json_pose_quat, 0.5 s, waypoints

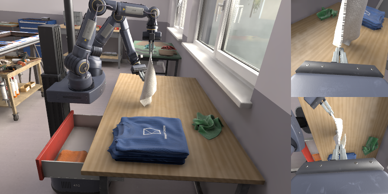R 492 -92 1165, 3 -6 -100, 100 -2 4, 3. L 462 27 941, 43 -72 -55, -86 -50 -2, 3. Base. Camera 425 -1348 1421, 4 91 -41, 100 -1 7
{"right": {"position": [0.492, -0.092, 1.165], "rotation": [0.032, 0.715, 0.698, -0.008], "gripper": 0.003}, "left": {"position": [0.462, 0.027, 0.941], "rotation": [0.230, 0.761, -0.441, 0.416], "gripper": 0.003}, "base": [0.000, 0.000, 0.000]}

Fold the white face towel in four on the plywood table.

{"right": {"position": [0.484, -0.108, 1.157], "rotation": [-0.031, 0.714, 0.698, 0.056], "gripper": 0.001}, "left": {"position": [0.467, 0.069, 0.971], "rotation": [0.195, 0.756, -0.534, 0.326], "gripper": 0.000}}
